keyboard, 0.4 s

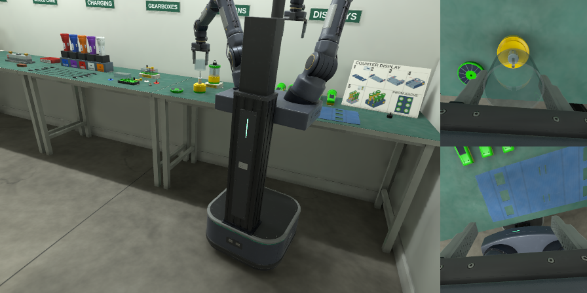R 408 83 1678, 0 100 0, 85 0 -52, 110. L -114 292 1876, 0 100 0, 93 0 -38, 76. Base. Camera 1266, 2 43 90, 100 -5 0

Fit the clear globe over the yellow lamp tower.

L> f40 w1 x4
